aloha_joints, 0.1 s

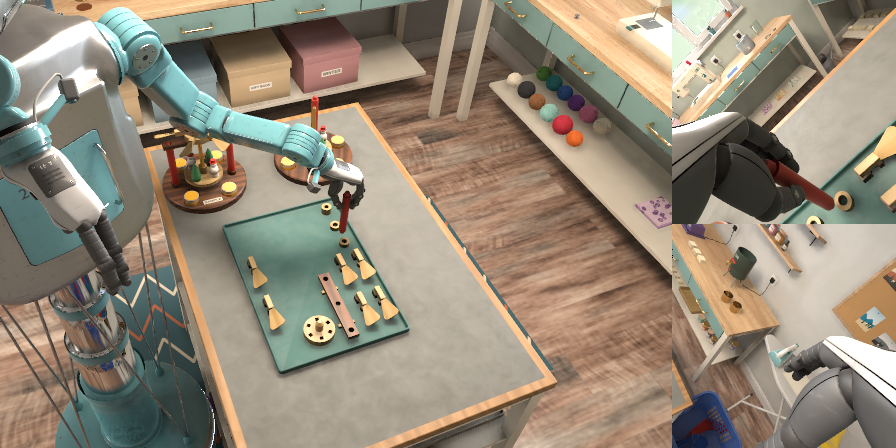R joints 112 29 -68 102 78 -109 73, 440 -115 614, 0 0 -100, 100 -8 0, 96, tips 15 -12 123, 21 106 124, 4 106 125. L joints -13 28 21 106 2 -77 51, 327 536 140, 0 0 -100, -49 -87 0, 12, tips 16 -34 123, 24 -61 125, 7 -60 124. Torso joints 558. Base. Camera 966 -324 1208, -42 54 -73, 76 65 4
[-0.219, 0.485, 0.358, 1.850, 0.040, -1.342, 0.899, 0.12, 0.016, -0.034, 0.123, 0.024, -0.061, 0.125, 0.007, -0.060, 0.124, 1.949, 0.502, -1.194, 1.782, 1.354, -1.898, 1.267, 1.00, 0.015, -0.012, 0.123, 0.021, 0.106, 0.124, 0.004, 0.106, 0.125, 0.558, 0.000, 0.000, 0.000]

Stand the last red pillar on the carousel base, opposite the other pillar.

[-0.351, 0.503, 0.489, 1.928, 0.135, -1.327, 0.851, 0.00, 0.016, -0.042, 0.121, 0.023, -0.056, 0.124, 0.006, -0.057, 0.123, 1.949, 0.502, -1.193, 1.783, 1.355, -1.899, 1.268, 1.00, 0.015, -0.012, 0.123, 0.021, 0.106, 0.124, 0.004, 0.106, 0.125, 0.558, 0.000, 0.000, 0.000]
